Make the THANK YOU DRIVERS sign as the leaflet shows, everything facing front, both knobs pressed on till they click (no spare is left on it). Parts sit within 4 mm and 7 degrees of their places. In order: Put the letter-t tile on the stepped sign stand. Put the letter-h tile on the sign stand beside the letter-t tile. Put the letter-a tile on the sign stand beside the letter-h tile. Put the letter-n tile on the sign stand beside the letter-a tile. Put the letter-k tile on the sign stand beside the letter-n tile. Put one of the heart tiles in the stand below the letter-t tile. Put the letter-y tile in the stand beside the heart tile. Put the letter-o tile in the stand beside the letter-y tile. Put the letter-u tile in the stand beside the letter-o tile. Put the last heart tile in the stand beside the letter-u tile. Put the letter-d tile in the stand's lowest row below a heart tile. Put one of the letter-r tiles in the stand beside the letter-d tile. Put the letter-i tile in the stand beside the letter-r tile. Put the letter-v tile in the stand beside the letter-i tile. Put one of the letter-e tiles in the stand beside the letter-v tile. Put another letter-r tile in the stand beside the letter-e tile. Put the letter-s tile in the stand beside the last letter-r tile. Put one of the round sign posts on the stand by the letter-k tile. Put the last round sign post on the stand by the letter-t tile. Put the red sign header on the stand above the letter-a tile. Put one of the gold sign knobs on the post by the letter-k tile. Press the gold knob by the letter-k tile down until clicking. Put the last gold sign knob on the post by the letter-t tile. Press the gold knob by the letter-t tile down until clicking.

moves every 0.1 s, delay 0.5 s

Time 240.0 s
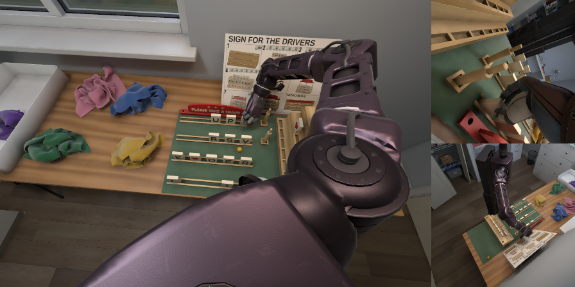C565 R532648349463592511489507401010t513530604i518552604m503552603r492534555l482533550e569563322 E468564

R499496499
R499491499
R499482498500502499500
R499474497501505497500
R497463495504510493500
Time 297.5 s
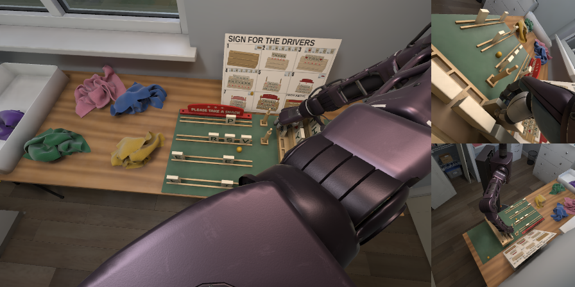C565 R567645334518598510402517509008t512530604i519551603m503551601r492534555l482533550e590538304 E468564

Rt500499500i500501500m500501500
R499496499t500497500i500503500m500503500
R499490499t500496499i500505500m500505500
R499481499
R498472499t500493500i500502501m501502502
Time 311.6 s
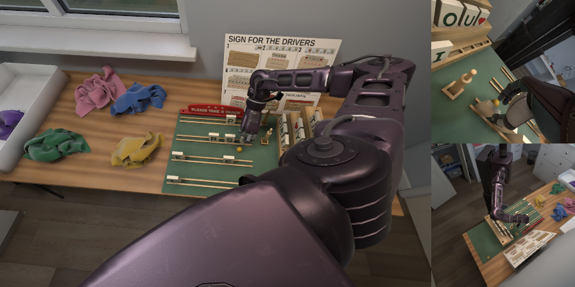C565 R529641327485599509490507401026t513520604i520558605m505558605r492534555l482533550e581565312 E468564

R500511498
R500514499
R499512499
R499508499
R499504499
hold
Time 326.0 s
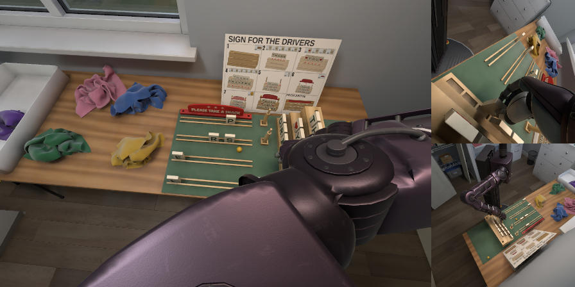C565 R561638298527595513404526510008t512530604i519551603m503550602r492534555l482533550e604536273 E468564

R501507500501500497500e502512494
R499504500e501507497
R497502500e501505497
R496501499e501505496
R498501499500500502500e500502498
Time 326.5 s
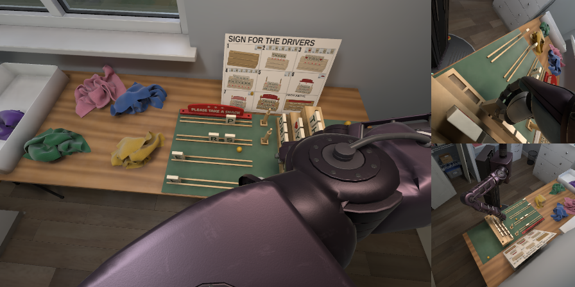C565 R562641299531594515405530510008t512530604i519551603m503550602r492534555l482533550e605539271 E468564

R500501499499500504500
R503502500497500507500
R505503502496500510500
R507504504497500509500
R504508504498500506500
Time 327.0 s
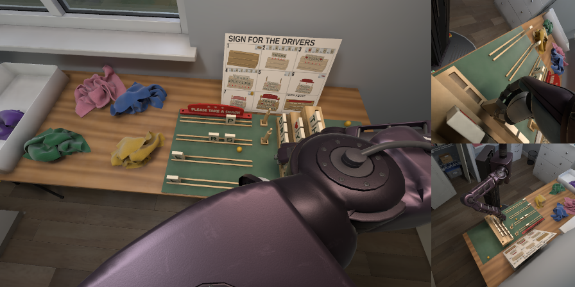C565 R562642299533593515406532510008t512530604i519551603m503550602r492534555l482533550e606544269 E468564

R499507501498500503500
hold
hold
hold
hold
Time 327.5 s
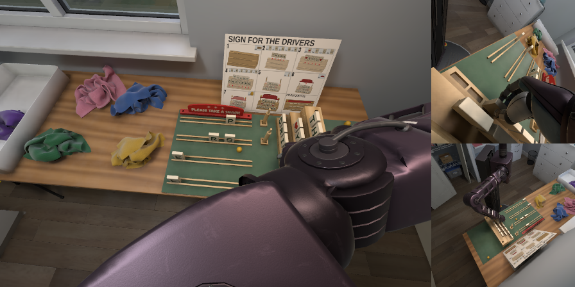C565 R565644299520597511402519509008t512530604i519551603m503550601r492534555l482533550e603537280 E468564

hold
R497500500
hold
hold
hold
Rt500504499i500498499m500498499
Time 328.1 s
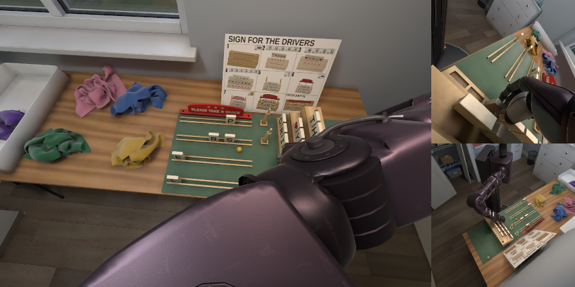C565 R564646300518598509402517509008t512530604i519551603m503550601r492534555l482533550e600536287 E468564

Rt500501500i500499500m500499500
R498496500t500498500i500502500m500502500
R497492500t500496500i500504501m500504501
R492487501502497500500i500505500m500504500
R485485503503493499500t500493500i500503501m500504501
R474488505504487499500m501502502
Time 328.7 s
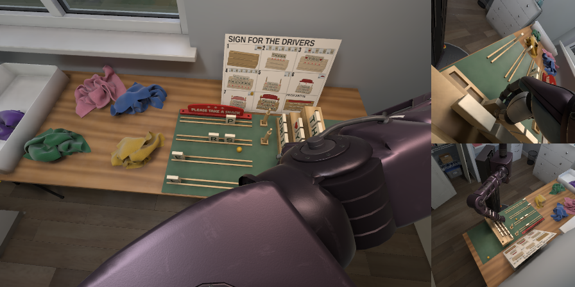C565 R564646300518598509402517509009t512530604i519551603m503550602r492534555l482533550e600536287 E468564

R465493507506483499500i501501502m502502503
R454499510509478499500i501502501m502502502
R443504514511471499500m501502501
R437506517511467500500i500502500
R436505520508464502500
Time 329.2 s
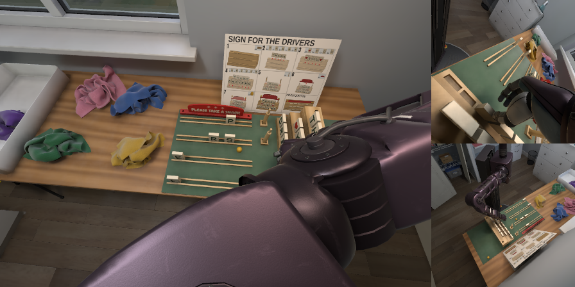C565 R561641301518598512402517505018t512525605i519555603m503554602r492534555l482533550e600533285 E468564

R443503522503464502500
R453501523498466501500m501501500
R458498524494466500500
R458497527491463498500
R457496529489462497500
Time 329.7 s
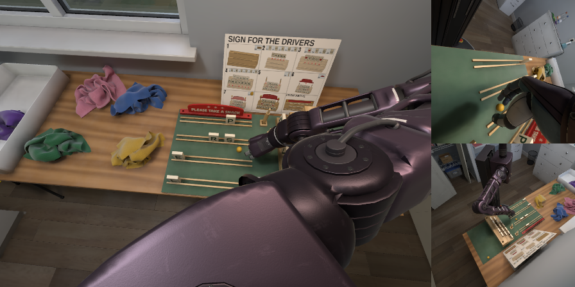C565 R533641309506593536412522459025t512521605i520558605m505558605r492534555l482533550e598547293 E468564

R461498526489466496500
R470500519492474496500e447510527
R482502511496484497500
R491503505499491498500
R497502501
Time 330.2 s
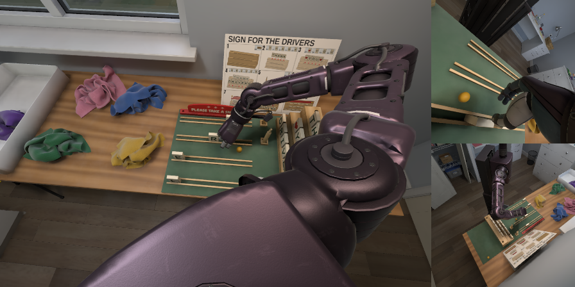C565 R508641322485596524456515412026t512521605i520558605m506559605r492534555l482533550e579560315 E468564

hold
hold
hold
R500500499
R501500499
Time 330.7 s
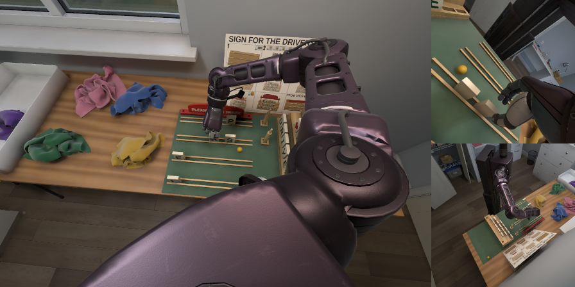C565 R497641330484598508490506401026t512521605i520558605m506559605r492534555l482533550e557566327 E468564

hold
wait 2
R500503499500500499500
R500507498
R500511498
R500514499
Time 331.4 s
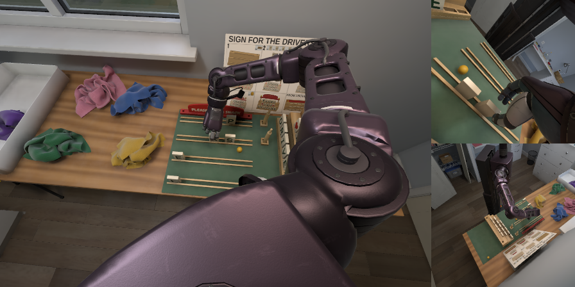C565 R498642330484598508490507401026t512521605i520558605m506559605r492534555l482533550e557566327 E468564

R500512499
R500508499
R500504498
hold
hold
hold
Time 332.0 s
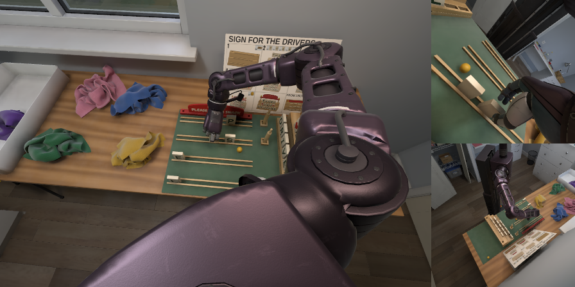C565 R498645329485599508490507401026t512521605i520558605m506559605r492534555l482533550e556568327 E468564

Rt500503500i499498500m499498500
Rt501506500i499496499m499496499
Rt501507500i499496499
Rt501507499i500496499m499496498
Rt501508499i500496499m499496499
Rt501508499i500496499m499496499
Rt501507498i499496498m499496498
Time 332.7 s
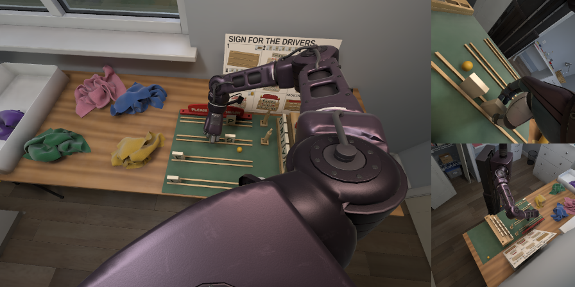C565 R498648329485599508490507401025t512521605i519558605m506558605r492534555l482533550e555569327 E468564

Rt501508498i499496499m499496498
Rt500508497
Rt499509497m500496498
hold
hold
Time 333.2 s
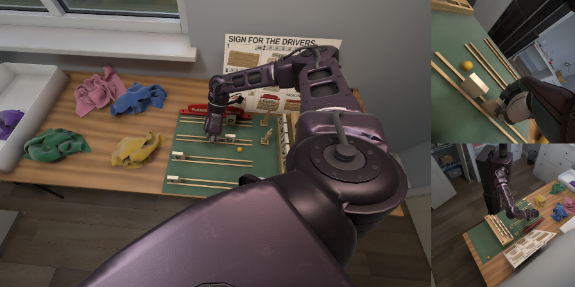C565 R498648329485599508490507401010t513530604i519553604m504553603r492534555l482533550e555569327 E468564

R499496499
R499490499
R500481499
R501473498500501499500
R503469493500504498500
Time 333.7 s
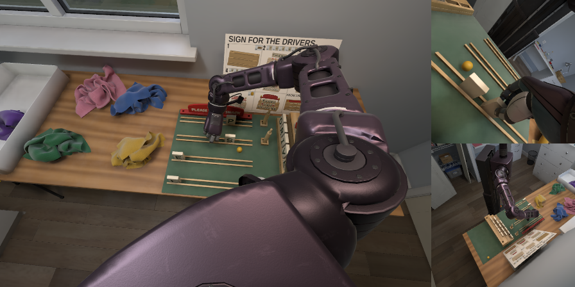C565 R498648329485599508490507401008t513531604i518552604m503552603r492534555l482533550e555569327 E468564

R507471486499508498500
R516482474498516496500
R523494462497524494500
R530507451495530492500
R534514446494534492500
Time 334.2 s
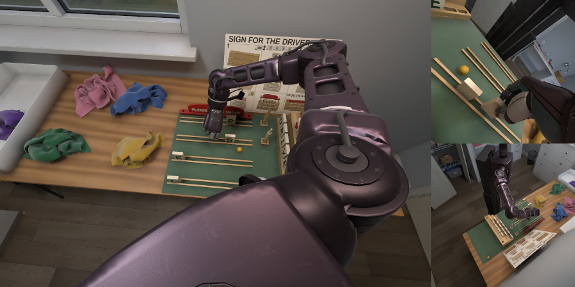C565 R498641329486599509489507401008t513531604i518552604m503552603r492534555l482533550e558565327 E468564

R539515448495536494500
R544511454498537495500
R552504464503537496500
R558498473508538496500
R562493481511538495500e538457429
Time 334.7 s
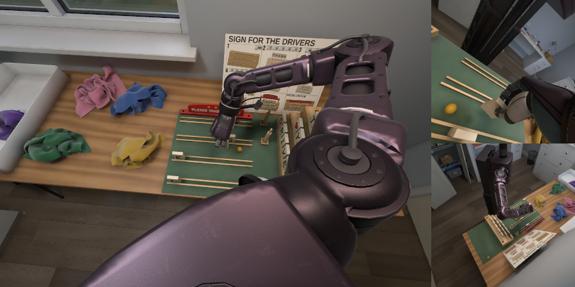C565 R508635314497600508457506410008t513531604i518552604m503552602r492534555l482533550e574560319 E468564

R562492485511536493500e532464417
R551495489510531493500e521479421
R538499492507524494500e510492437
R523502496504515495500e505498460
R511504499502507497500e502504478
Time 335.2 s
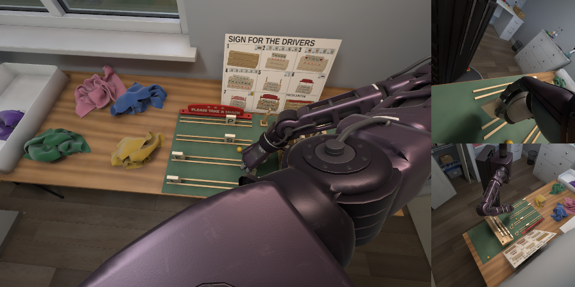C565 R530639293509599505414510450008t513531604i518552604m503552602r492534555l482533550e597548295 E468564

R504503500e501503490
R501501500500501499500e500501498
R499500500e500500501
hold
hold
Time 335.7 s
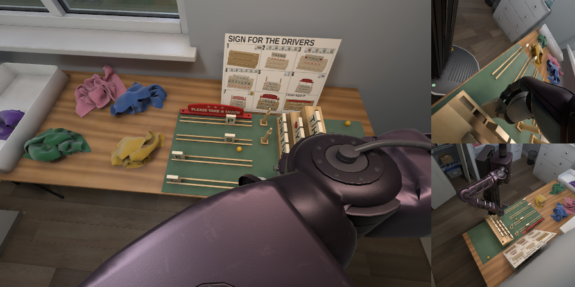C564 R558637287525596513403524507008t513531604i518552604m503552602r492534555l482533550e606538261 E468564

hold
hold
R499500501
R498500502
hold
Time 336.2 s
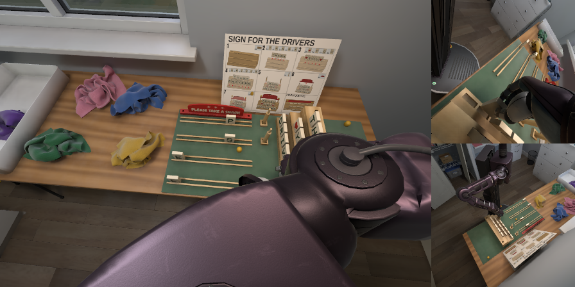C565 R559638287527595513404526510008t513531604i518552604m503552602r492534555l482533550e607540257 E468564

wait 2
R501504500501499500500
R504507500502497501500
R505509500502496501500
R504509500501497501500
R501507501501498501500
R499505500e501505497
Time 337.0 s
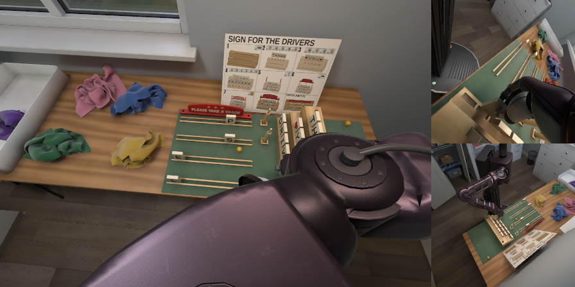C565 R559638287527595513404526510008t513531604i518552604m503552602r492534555l482533550e607540258 E468564

R497502500
R496501499
R497501499500500501500
R500501499499500503500
R504502501497500507500
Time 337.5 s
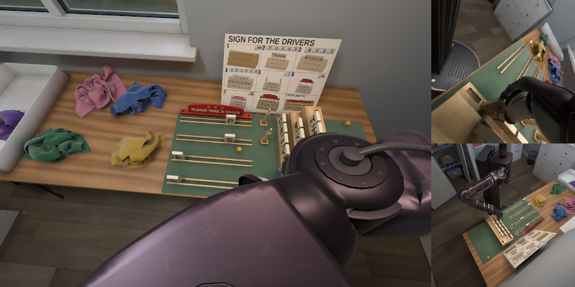C565 R562642287525596516403524506008t513531604i518552604m503552602r492534555l482533550e607541260 E468564

R506504503496500510500
R505507504497500508500
R502508503497500505500
hold
R498501499
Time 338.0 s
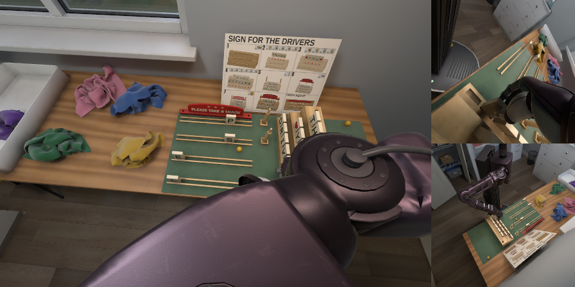C565 R561642287523596517403522506008t513531604i518552604m503552602r492534555l482533550e607541260 E468564

hold
hold
R499500500
hold
Rt500504498i500498499m500498499
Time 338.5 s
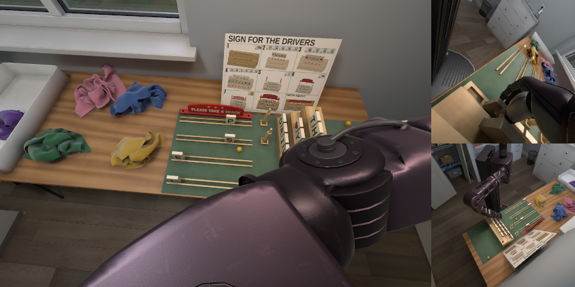C565 R563645288511599511401510505008t513531604i518552604m503551602r492534555l482533550e603537280 E468564

Rt499500500i500499500m500499500
R499498500t500498500i500502500m500502500
R499495500t500496500i500505500m500504500
R497491502500500499500i500505500m500505500
R495487505501498497500t500493500m500503501
R490489513502495494500t500493500i501500501m501501502
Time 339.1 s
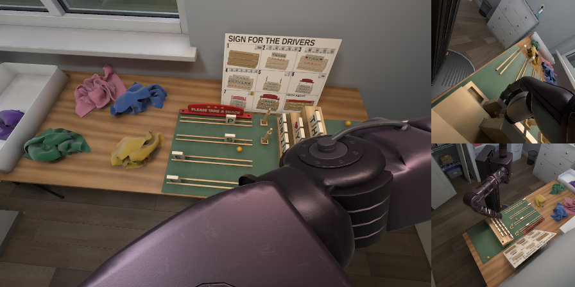C565 R563645288511599511401510505008t513531604i518552604m503552602r492534555l482533550e603537280 E468564

R484494523503491490500i501500501m502501502
R478502533505486486500i501500501m502501501
R472509541507481484500i501501501m502502501e495534527
R467510544507477487500e486531545
R465507539505473493500
